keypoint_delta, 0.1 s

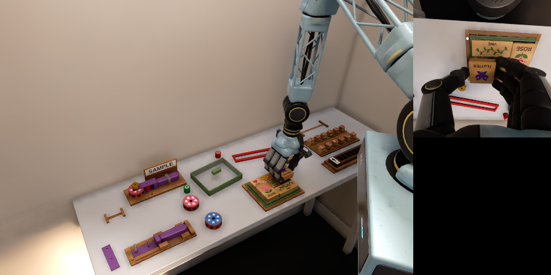R 297 839 939, -1 100 0, -87 -1 -50, 52, tips 0 -39 176, 30 36 178, 0 36 178, -30 36 178. Base. Camera 915, 0 59 81, 100 0 0

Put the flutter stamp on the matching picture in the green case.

R500502498485500494510500508t500507499i500497500m500496499r500497499 B500500500
